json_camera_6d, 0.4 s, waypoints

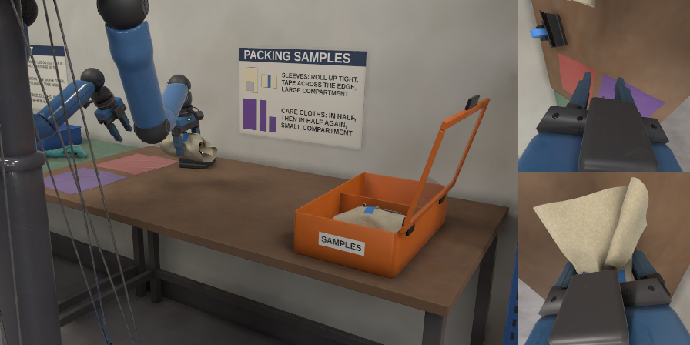R -247 -87 1837, 9 92 39, 56 -37 74, 82. L -475 -139 1825, 27 72 64, -48 68 -56, 45. Base. Camera 560, 0 -96 -27
{"right": {"position": [-0.247, -0.087, 1.837], "rotation": [-0.826, -0.146, 0.545, 0.556, -0.372, 0.743], "gripper": 0.082}, "left": {"position": [-0.475, -0.139, 1.825], "rotation": [0.835, 0.151, -0.528, -0.477, 0.677, -0.560], "gripper": 0.045}, "base": [0.000, 0.000, 0.000]}

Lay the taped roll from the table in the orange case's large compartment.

{"right": {"position": [-0.248, -0.123, 1.826], "rotation": [-0.831, -0.148, 0.537, 0.547, -0.396, 0.738], "gripper": 0.073}, "left": {"position": [-0.476, -0.139, 1.823], "rotation": [0.835, 0.151, -0.528, -0.477, 0.678, -0.560], "gripper": 0.045}, "base": [0.000, 0.000, 0.000]}
